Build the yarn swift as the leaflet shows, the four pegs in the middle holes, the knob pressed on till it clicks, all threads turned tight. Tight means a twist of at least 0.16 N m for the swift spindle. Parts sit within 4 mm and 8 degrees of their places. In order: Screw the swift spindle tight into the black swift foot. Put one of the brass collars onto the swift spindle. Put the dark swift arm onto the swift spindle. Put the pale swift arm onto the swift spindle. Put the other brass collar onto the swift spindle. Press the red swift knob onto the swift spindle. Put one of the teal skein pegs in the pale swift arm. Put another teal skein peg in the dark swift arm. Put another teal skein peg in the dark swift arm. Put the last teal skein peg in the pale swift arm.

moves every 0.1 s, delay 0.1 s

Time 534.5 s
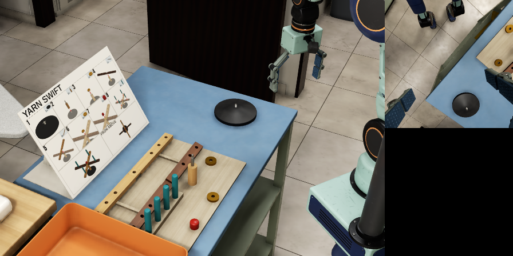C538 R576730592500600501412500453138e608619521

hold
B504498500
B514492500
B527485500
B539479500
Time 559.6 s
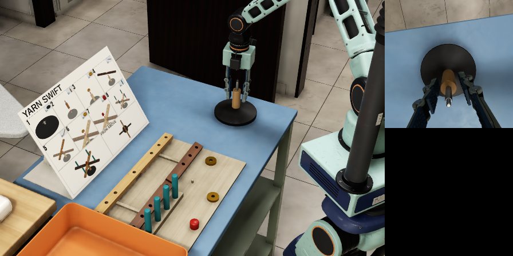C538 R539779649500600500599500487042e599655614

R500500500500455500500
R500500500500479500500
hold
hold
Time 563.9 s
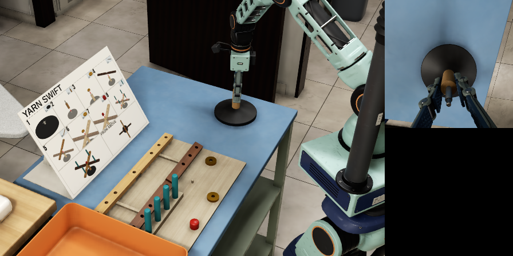C538 R539779649499600501526499596026e560652584

R500500500499558499500
R500500500499558499500
R500500500499546500500
R500500501500522500500
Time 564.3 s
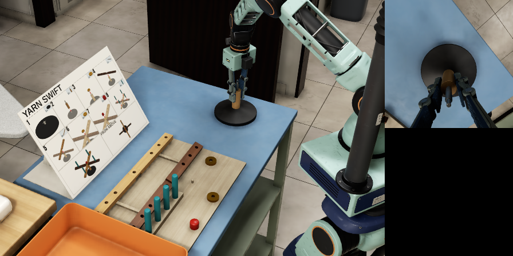C538 R539779649500600500588500547026e553656580

hold
hold
R500500501500500500516
hold
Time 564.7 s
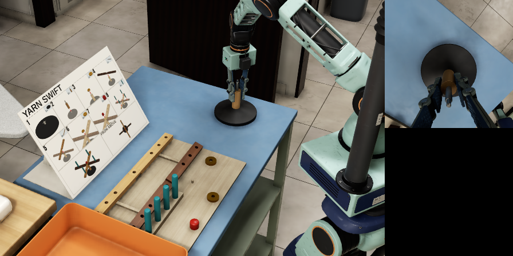C538 R539779649500600500590500543026e553657579

hold
hold
hold
hold
R500500499500496500500
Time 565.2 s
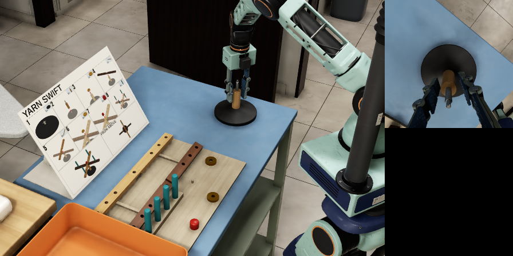C538 R539779649500600500590500543042e553657580

R500500499500476500500
R500500500500456500500
R500499500500447500500
R500500500500446500500
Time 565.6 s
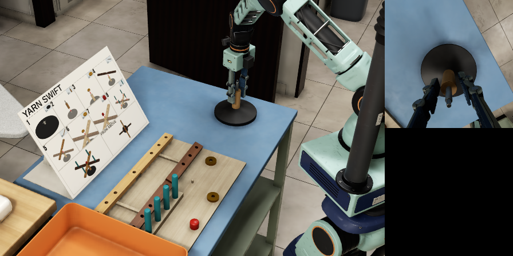C538 R539779649500600500554500584042e557654582

R500500500499445501500
R500500500499445501500
R500499500500445500500
R500500500500445500500
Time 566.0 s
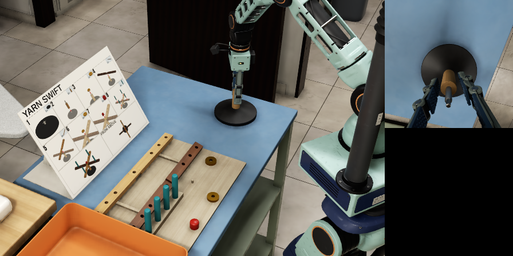C538 R539779649500600500484500599042e562652587

R500500500499445501500
R501500500499445501500
R500500500500446501500
R500500500500445500500
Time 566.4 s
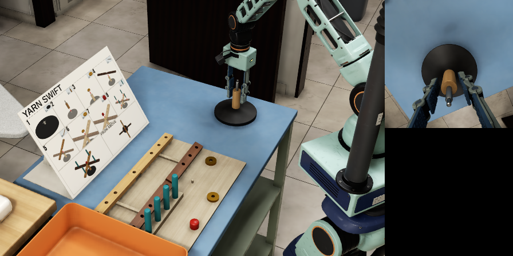C538 R539779649500600500410500544042e570649593

R500500500500445500500
R500500500500446501500
R500500500499446501500
R500500500499445500500
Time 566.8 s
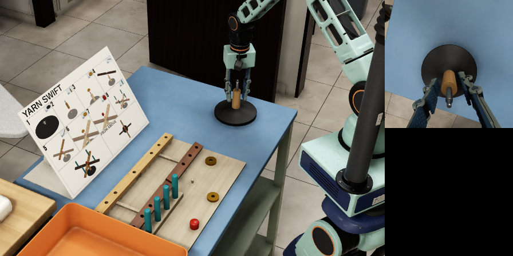C538 R539779649500600500404500473042e575649596

R500500500500445500500
R500500499500446501500
R501500499500446501500
R501500500500445500500
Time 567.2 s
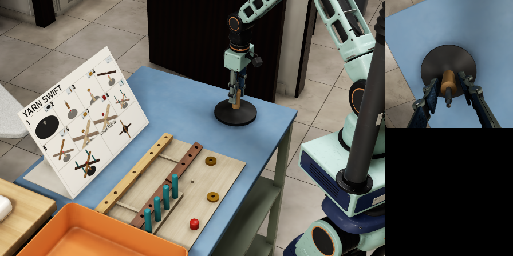C538 R539779649500600500466500406042e584649603

R500500500500446500500
R499500500499446500500
R500500500499446500500
R500500500500446501500
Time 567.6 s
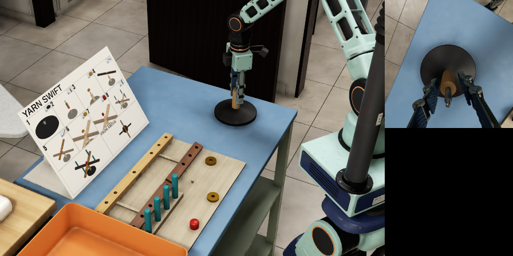C538 R539779649500600500547500412042e590651608

R500501500500446501500
R500501500500446500500
R500500500500445500500
R500500500499445501500
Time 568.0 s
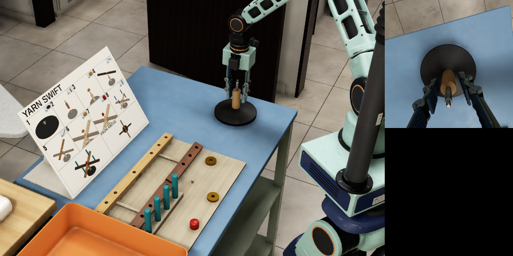C538 R539779649500600500594500466042e595653611

R500500500499446501500
R500500500500450501500
R500500500500469500500
R500500500500489500500
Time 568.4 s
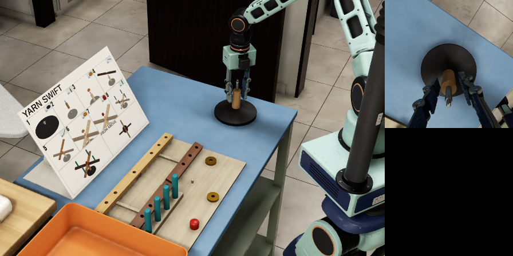C538 R539779649500600500591500542042e602658616

hold
hold
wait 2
R500500500500500500460
R500500500500500500460
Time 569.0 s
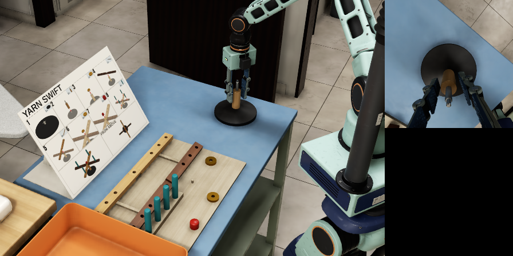C538 R539779649500600500590500543042e602658616

R500500500500500500460
hold
hold
hold
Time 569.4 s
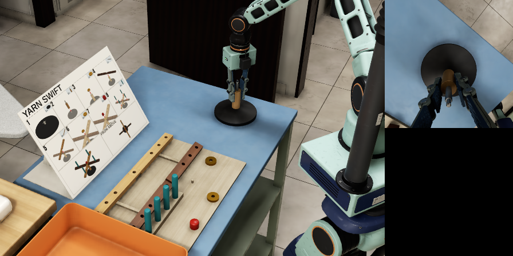C538 R539779649500600500590500543027e602658616

hold
hold
R500500500500513500500
R500500500500537500500
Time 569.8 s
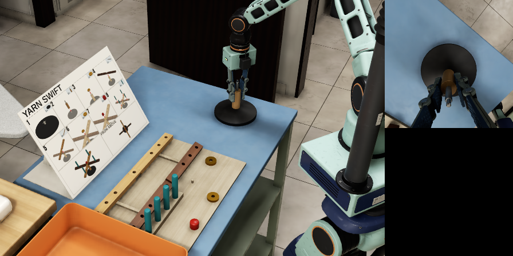C538 R539779649500600500591500541026e602657616

R500500500500553499500
R500500500500558499500e486492491
R501500500500558499500
R501500500500558499500
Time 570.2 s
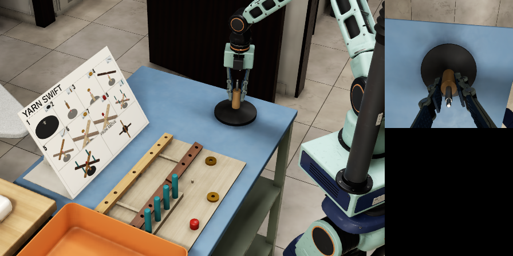C538 R539779649499600500594501465026e596654612

R501500500500558499500
R501500500500559498500
R501500499500559498500
R502500499499559499500
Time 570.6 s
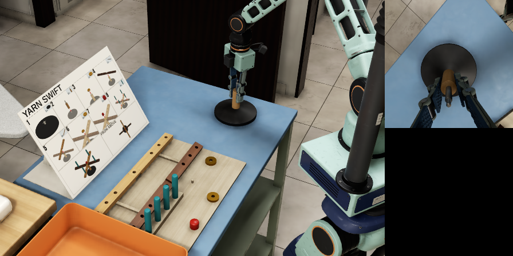C538 R539779649499600501532501405026e589650606

R502500499499558499500
R502500499499558498500
R501500499499558498500
R501500499499559499500
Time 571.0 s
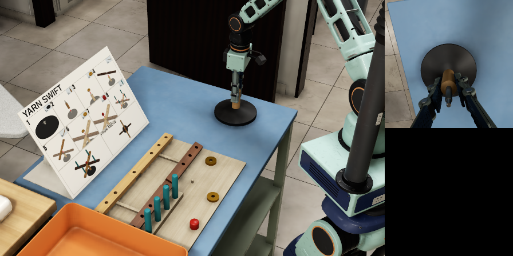C538 R539779649499600501457500410026e583649602

R501500498499558499500
R501500498499557499500
R501500498499558499500
R501500498500558499500
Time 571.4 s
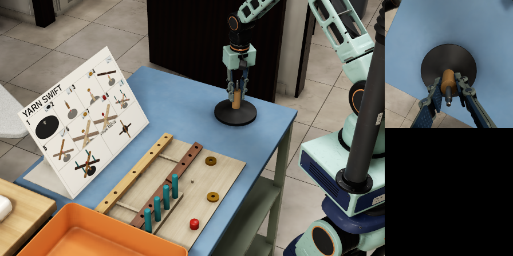C538 R539779649500600500401500488026e574649596

R501500498500558499500
R500500498499558499500
R500500498499557499500
R500500498500558499500
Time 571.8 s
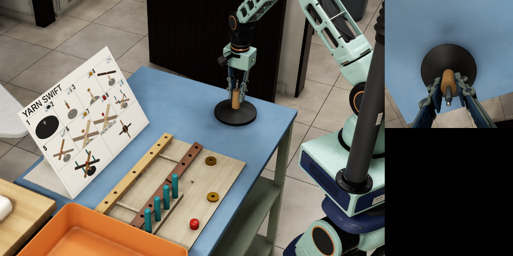C538 R539779649499600500428499570026e567650591

R500500499500557499500
R500500499499558499500
R499500499499559499500
R499500499499559499500
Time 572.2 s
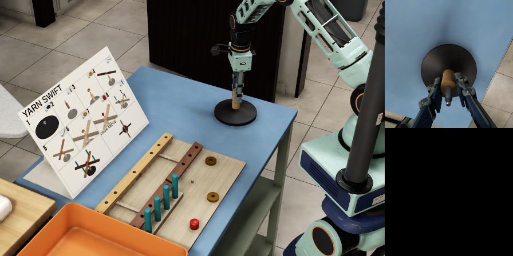C538 R539779649499600501496499600026e562651586

R499500500499553499500
R500500500499547499500
R500500500500540500500
R500500500500534500500
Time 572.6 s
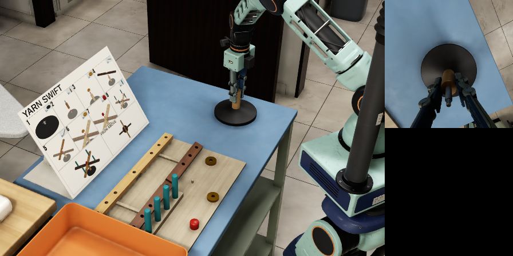C538 R539779649500600500569500572027e555655582

R500500500500525500500
hold
hold
hold
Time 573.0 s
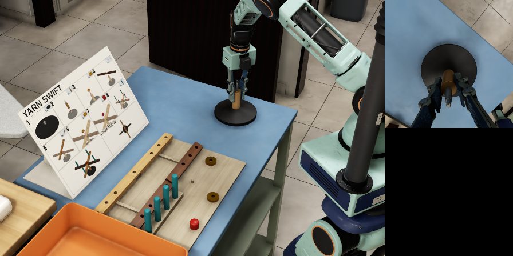C538 R539779649500600500589500545026e553657580

R500500500500502500524
hold
hold
hold
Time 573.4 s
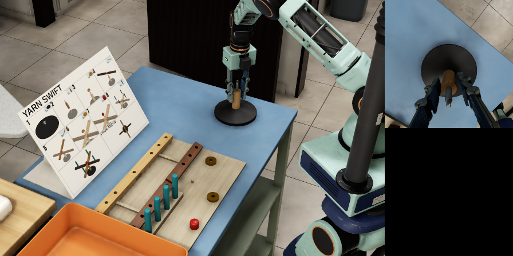C538 R539779649500600500590501543049e553657580

hold
hold
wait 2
R500489500
R500476500
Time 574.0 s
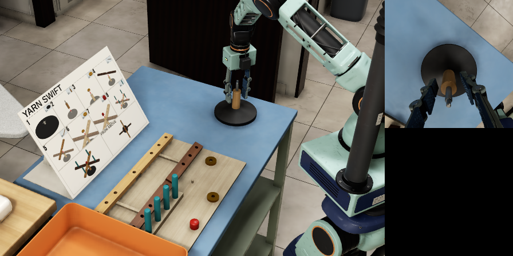C538 R539778649500600500590500543050e553656579

R500460500
R499451497500499500500
R494455484500495500500
R489470469500490499500
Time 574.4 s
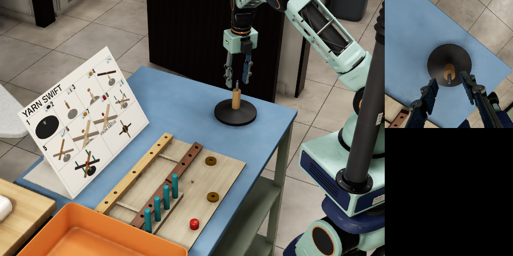C538 R538761648499600500590501544050e557649575

R484493456500483499500
R481513448499476499500
R480523446499473499500
R480524446500473500500
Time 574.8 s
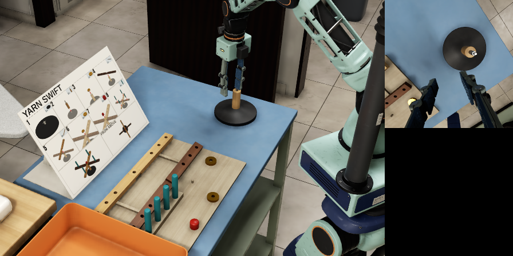C538 R531760628500600500573500568050e560640562

R481524446500473500500
R481524445499472500500
R481523448499473500500
R481524448499475500500
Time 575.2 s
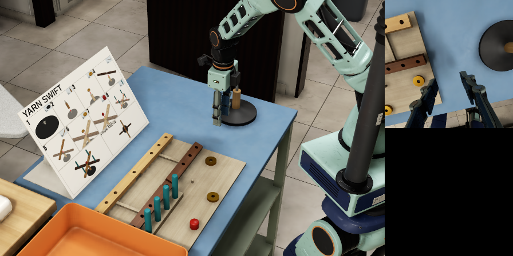C538 R521772601500600500534500594050e558639552

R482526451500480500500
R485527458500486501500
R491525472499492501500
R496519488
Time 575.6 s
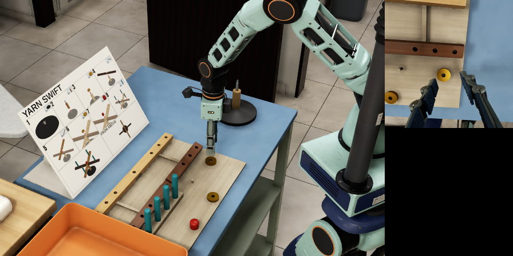C538 R515783584500600501512499599050e554642547

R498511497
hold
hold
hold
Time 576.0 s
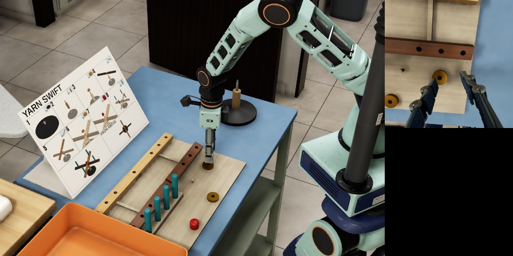C538 R514787582500600500511500599050e552645547

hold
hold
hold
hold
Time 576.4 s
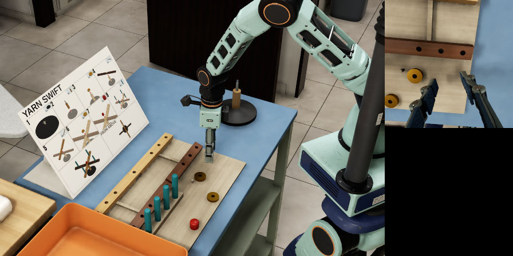C538 R514786582500600500511500599050e552645547

hold
R499492496
R496485490
R490490476
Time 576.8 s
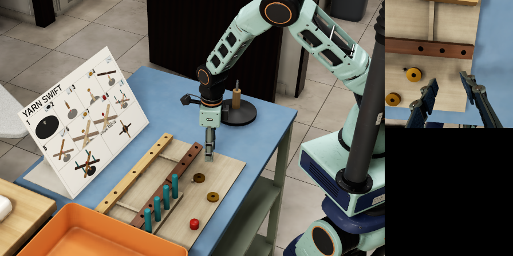C538 R514783580499600500511500599050e553643545

R484501463
R483513460
R486521466
R491523480
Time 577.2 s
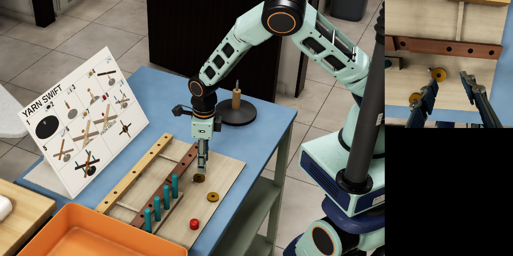C538 R508786566500600500511500599050e552645537

R496519492500500500500
R500510499
hold
hold
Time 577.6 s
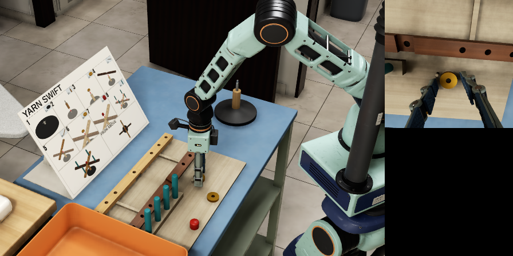C538 R506793562500600500512500599050e547650535

hold
R500500500500500500460
R500500500500500500460
R500500500500500500460
R500500500500500500460
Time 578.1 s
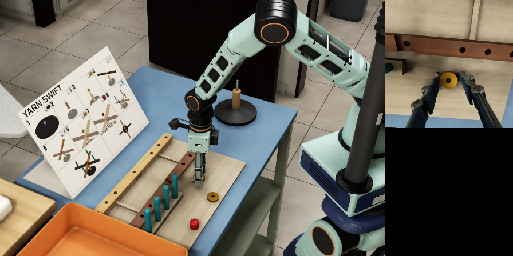C538 R506793562500600500512500599043e547650535

R500500500500500500466
hold
hold
hold
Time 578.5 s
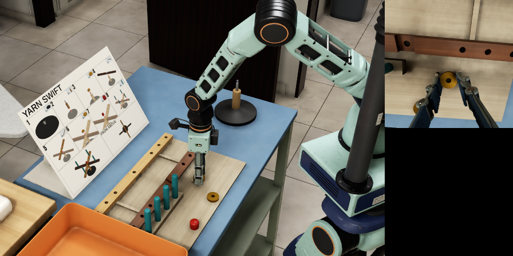C538 R506793562500600500512500599032e547650535

R500498501
R500490501
R501480503
R506472515500498500500
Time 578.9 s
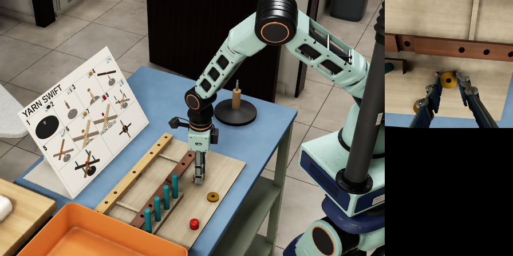C538 R506790563500600500511500599032e550647534

R511467529500495500500
R516470541499492500500
R518476548500489499500
R520480551500488499500
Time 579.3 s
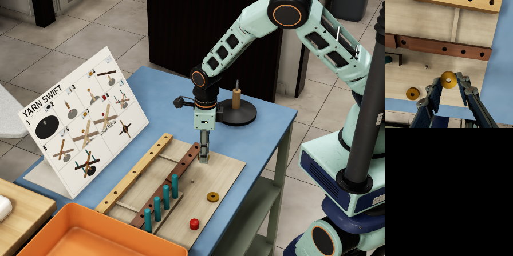C538 R511778574499600500504500600032e556640540

R519481550500489500500
R520480552500489500500
R520480552500488500500
R519481551500488500500
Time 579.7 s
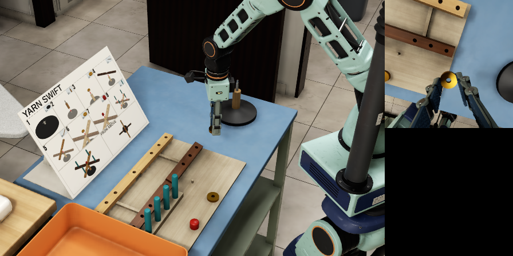C538 R521768600500600499484500599032e564635556

R519481551500488500500
R519481552501488500500
R519481552501489500500
R520480552500489500500
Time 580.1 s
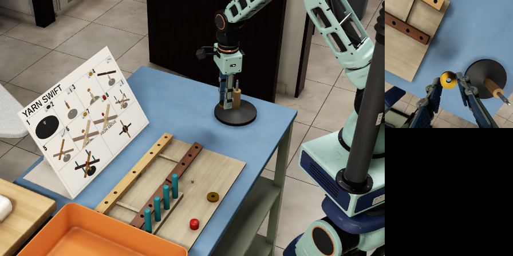C538 R529759622500600500466500594032e569635567

R519482550500490500500
R518487548501493500500
R516494543501496500500
R511505528
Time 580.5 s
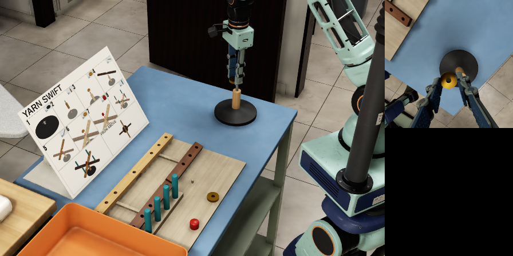C538 R537753642500600499455500589032e571637576

R505513512
R500510502
hold
hold
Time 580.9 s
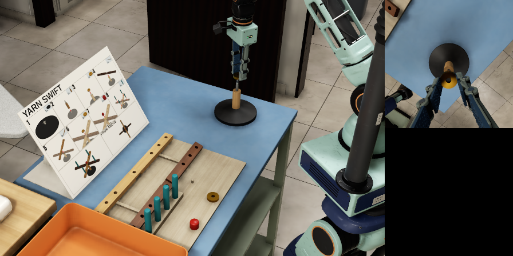C538 R540756649500600500454500589032e570640581

hold
R499505500
R499510500
R499513500
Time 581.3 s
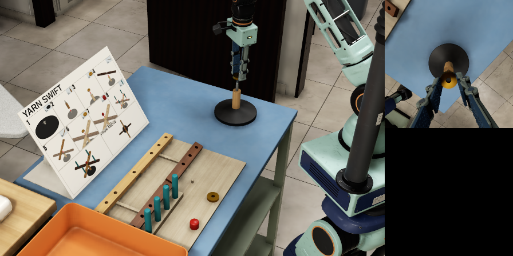C538 R539758649500600500454500589032e570641582

R500513499
R500512499
R500512500
R501513500
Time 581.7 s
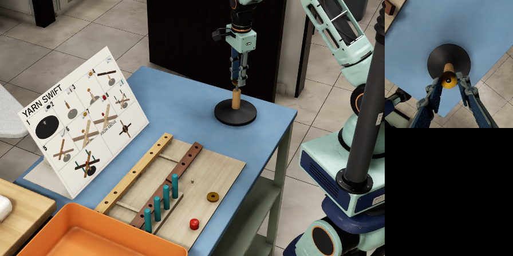C538 R539763649500600500454500589032e568643583

R501513500
R500511500
R500510500
R500506500
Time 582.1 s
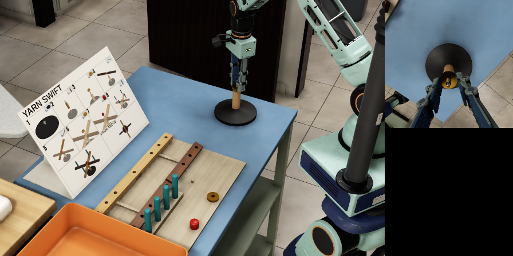C538 R539769649500600500454500589032e567646585

hold
hold
R500500500500500500513
hold
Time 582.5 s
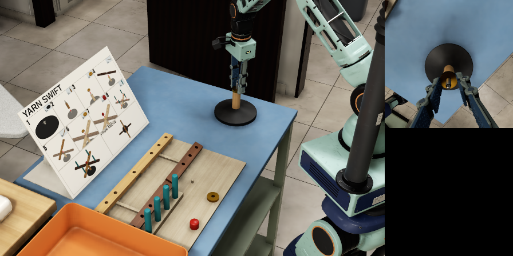C538 R539770649500600500454500589032e567646585

hold
hold
hold
hold
R500494500
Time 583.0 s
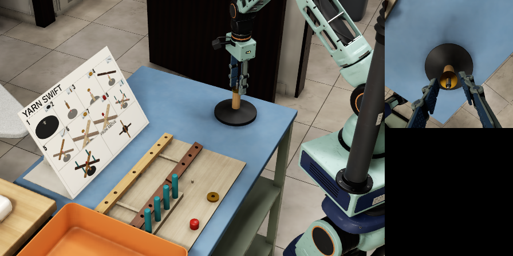C538 R539770649500600500454500589046e567646585

R500484500
R498472497
R495461492500499500500
R489467479501497501500
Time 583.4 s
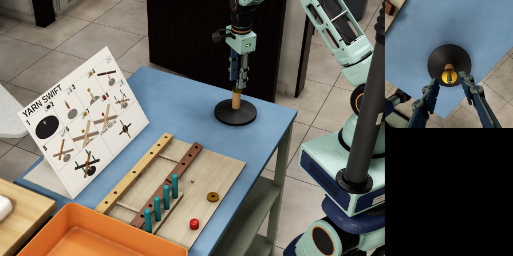C538 R538758648500600500453500589045e570640580

R480486462501494502500
R473504450501491503500
R472512449502490504500
R473514450503489504500
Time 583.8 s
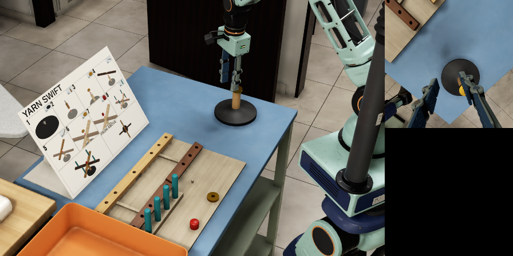C538 R528757628495600503443495582045e572634569

R473514449503489504500
R472514449503488504500
R472514449503488504500
R473514450503489504500
